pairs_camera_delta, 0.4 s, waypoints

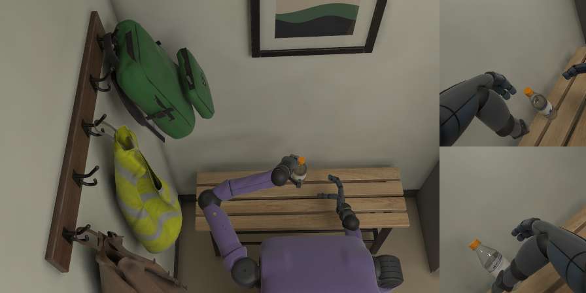R 478 181 2235, -80 -40 45, 57 -73 37, 83, tips 17 -11 104, 26 92 107, 7 92 107. L 306 99 2123, 13 35 93, -35 89 -29, 56, tips 17 -5 106, 26 -76 107, 7 -76 107. Camera 2216, -7 -50 -86

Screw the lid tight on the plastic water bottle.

done
